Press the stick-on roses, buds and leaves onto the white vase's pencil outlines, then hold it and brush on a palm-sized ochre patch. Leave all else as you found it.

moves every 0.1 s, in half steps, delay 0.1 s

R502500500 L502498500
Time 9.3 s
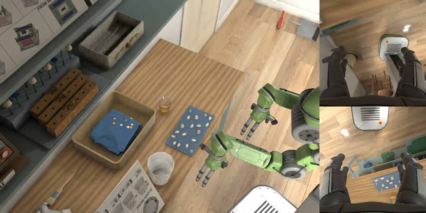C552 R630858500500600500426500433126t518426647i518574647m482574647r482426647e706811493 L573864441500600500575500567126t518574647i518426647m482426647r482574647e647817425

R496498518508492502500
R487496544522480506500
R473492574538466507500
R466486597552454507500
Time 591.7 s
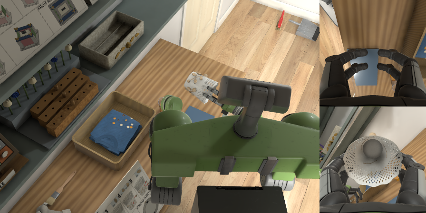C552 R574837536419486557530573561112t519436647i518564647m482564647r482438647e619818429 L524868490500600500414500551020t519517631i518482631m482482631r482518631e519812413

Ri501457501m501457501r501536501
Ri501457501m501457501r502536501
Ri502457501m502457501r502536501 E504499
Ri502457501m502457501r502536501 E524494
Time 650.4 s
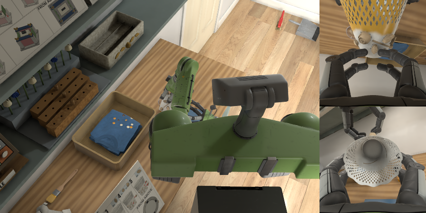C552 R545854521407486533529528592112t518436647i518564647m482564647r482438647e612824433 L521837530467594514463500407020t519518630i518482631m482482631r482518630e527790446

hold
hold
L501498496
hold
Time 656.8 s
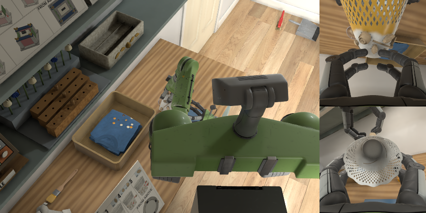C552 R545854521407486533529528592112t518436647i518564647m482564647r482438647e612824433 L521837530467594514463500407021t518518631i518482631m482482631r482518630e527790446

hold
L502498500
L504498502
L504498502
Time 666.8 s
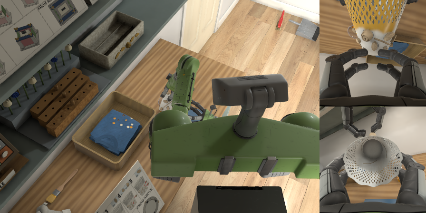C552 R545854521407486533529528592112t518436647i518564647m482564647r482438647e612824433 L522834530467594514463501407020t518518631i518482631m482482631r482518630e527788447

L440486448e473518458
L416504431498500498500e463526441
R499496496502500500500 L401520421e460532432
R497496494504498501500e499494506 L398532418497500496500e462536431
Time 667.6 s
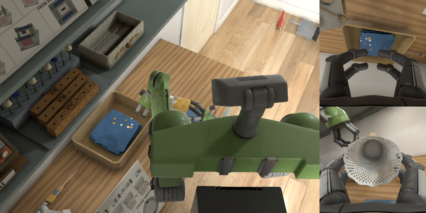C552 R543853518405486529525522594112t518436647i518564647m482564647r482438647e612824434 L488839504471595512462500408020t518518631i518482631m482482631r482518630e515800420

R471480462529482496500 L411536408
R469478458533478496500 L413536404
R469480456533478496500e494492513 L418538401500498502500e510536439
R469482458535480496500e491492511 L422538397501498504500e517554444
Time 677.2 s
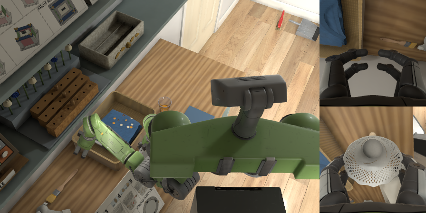C552 R504873466499600499565500424112t518436647i518564647m482564647r482438647e571813427 L425863468472595512463500407020t518518631i518482631m482482631r482518630e503812412

R502500498t500514503i500479503m500478503r500519503
Rt500501500i500500501m500500501r500500501
Rt500499500i500501500m500501500r500499500
Rt500499500i500501500m500501500r500499500
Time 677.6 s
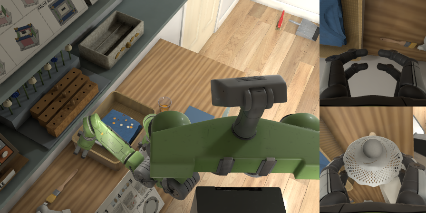C552 R504873466499600499565500424117t519433646i518566647m482566647r482436647e571813427 L425863468472595512463500407020t518518631i518482631m482482631r482518630e503812412

Rt500499501i500500501m500500501r500500501
Rt500499501i500501501m500501501r500499501
Rt500493500i500507500m500507500r500491500
Rt500487495i500514495m500514495r500484495
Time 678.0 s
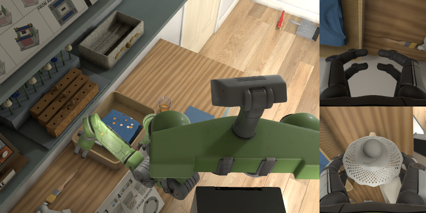C552 R504873466499600499565500424122t519430647i518569647m482569647r482433647e571813427 L425863468472595512463500407020t518518631i518482631m482482631r482518630e503812412

Rt500483491i500516492m500517492r500481491
Rt500490495i500510495m500510495r500490494
Rt500498498i500504497m500504497r500497497
Rt500502501r500501500
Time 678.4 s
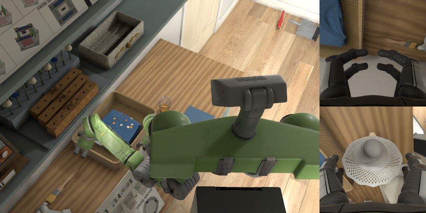C552 R504873466499600499565500424126t519414640i518584641m482584641r482415641e571813427 L425863468472595512463500407020t518518631i518482631m482482631r482518630e503812412

hold
hold
hold
hold
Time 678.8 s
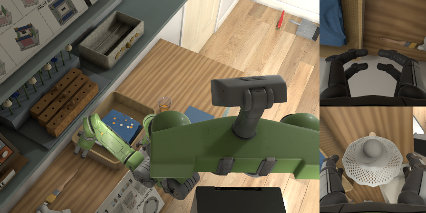C552 R504873466499600499565500424126t519416641i518584640m482584640r482416640e571813427 L425863468472595512463500407020t518518631i518482631m482482631r482518630e503812412

hold
hold
hold
hold
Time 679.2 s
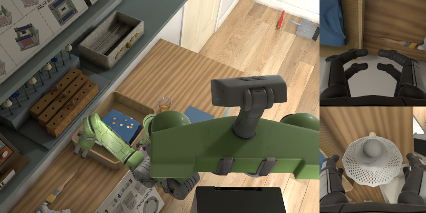C552 R504873466499600499565500424126t519416641i518584640m482584640r482416641e571813427 L425863468472595512463500407020t518518631i518482631m482482631r482518630e503812412

hold
hold
R502492498
R502478498
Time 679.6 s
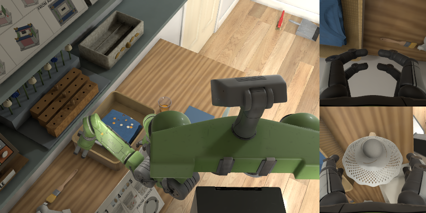C552 R504873466499600499565500424126t519416641i518584640m482584640r482416641e571813427 L425863468472595512463500407020t518518631i518482631m482482631r482518630e503812412

R502462498
R502450498
R504444497
R502440498
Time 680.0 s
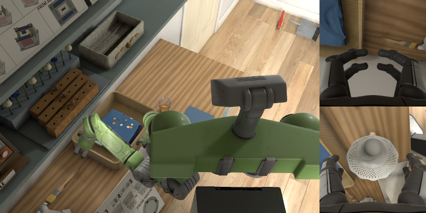C552 R504866466499600499565500424126t519416641i518584640m482584640r482416641e571812427 L425863468472595512463500407020t518518631i518482631m482482631r482518630e503812412

R513444508
R529448522
R548456536
R561468546
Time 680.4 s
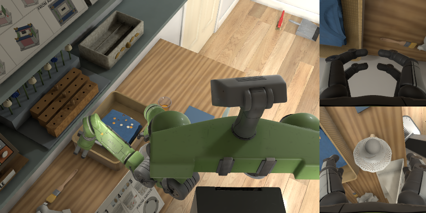C552 R507856468498600499565501424126t519416641i518584640m482584640r482416641e571811428 L425863468472595512463500407020t518518631i518482631m482482631r482518630e503812412

R570480551
R576488554
R576490554
R578490554
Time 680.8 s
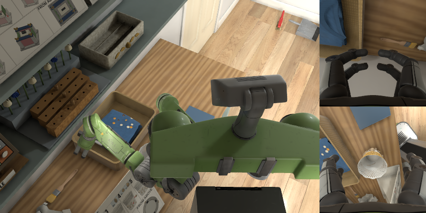C552 R522851480498600499565500424126t519416641i518584640m482584640r482416641e579812433 L425863468472595512463500407020t518518631i518482631m482482631r482518630e503812412

R576490554
R576490554e532492518 Le498502502
R565492547
R550494533
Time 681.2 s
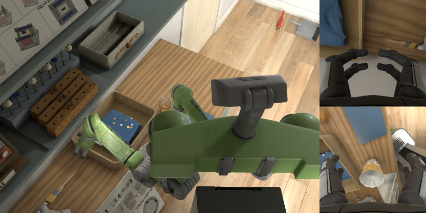C552 R537849492498600499565500424126t519416641i518584640m482584640r482416641e586811437 L425862468472595512463500407020t518518631i518482631m482482631r482518630e503812412

R530496518
hold
hold
hold
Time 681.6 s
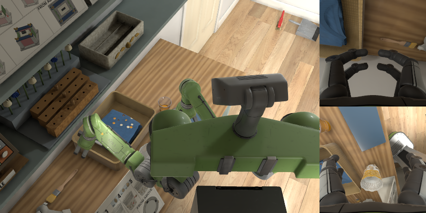C552 R542849495499600499565500424126t519416641i518584640m482584640r482416641e587811438 L425863468472595512463500407020t518518631i518482631m482482631r482518630e503812412

hold
L495498489
L484498480
L466498463
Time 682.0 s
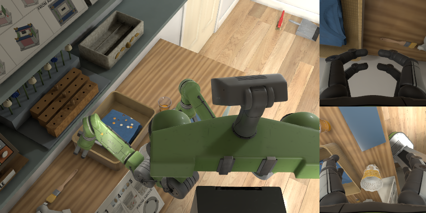C552 R542849495499600499565500424126t519416641i518584640m482584640r482416641e587811438 L424863467472595512463500407020t518518631i518482631m482482631r482518630e502812412

R502498498 L452498450
L443498440
L441498438
L441498438
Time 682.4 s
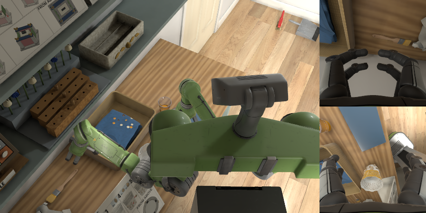C552 R542848495499600499565500424126t519416641i518584640m482584640r482416641e587811438 L416863458472595512463500407020t518518631i518482631m482482631r482518630e499812411

L442498436
L443498438
L447496443
L459498456
